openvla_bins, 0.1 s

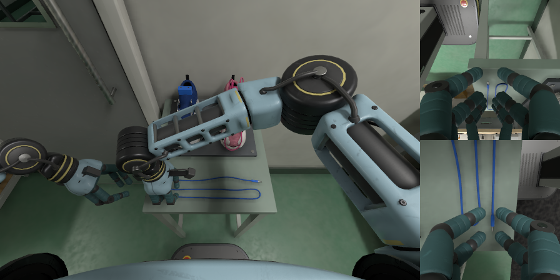R -115 142 505, 9 56 82, 0 83 -56, 12, tips 18 -13 131, 19 15 131, -19 14 131, -19 -14 131. L -246 136 495, 52 48 71, 0 -83 56, 17, tips 19 17 131, 19 -17 131, -19 -16 131, -19 17 131. Base. Head 0 55. Camera 1371, 0 -56 -83

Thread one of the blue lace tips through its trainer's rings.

130 131 131 128 129 129 7 128 130 128 128 127 128 128 127 128 128 130 128 129 134 135 128 124 130 39 128 128 128 128 128 128 128 128 128 128 128 128 128 128 128 128 128
